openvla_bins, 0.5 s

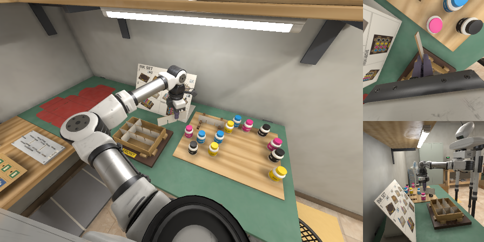R -28 -27 682, -4 71 71, 41 65 -63, 3. Base. Head 14 46. Camera 623, 0 -70 -72

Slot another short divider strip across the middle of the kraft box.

62 136 120 127 79 80 8 128 128 128 128 128
